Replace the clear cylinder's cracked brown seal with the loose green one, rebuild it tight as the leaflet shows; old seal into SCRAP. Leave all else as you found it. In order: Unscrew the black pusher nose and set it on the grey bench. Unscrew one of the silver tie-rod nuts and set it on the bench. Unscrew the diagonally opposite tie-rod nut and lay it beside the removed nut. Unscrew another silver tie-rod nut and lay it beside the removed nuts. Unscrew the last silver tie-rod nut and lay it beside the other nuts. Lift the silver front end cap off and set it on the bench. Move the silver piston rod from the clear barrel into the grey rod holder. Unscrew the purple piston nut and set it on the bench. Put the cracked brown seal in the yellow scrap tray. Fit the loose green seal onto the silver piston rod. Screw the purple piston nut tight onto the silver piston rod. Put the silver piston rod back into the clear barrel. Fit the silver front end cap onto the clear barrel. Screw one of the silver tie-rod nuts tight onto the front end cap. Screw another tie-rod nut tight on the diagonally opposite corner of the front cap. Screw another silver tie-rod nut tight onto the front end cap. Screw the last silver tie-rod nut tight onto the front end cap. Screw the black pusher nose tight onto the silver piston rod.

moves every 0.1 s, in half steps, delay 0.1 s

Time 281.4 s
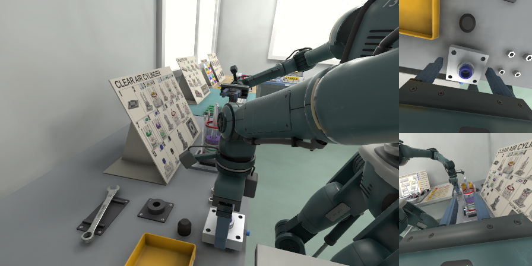C521 R533541463468500405405500532034e618508514 L522579343500600500525500597087e545494276

L500408541499500498460
L499418566499500498460e462470543
L498424581499500498461e452466558
L497426583
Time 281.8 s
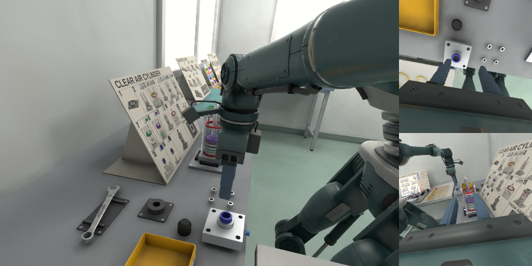C521 R533541463468500405405500532034e618508514 L522557356500600500525500597051e538486284

L497426583
L496426584
L497432590
L497440595
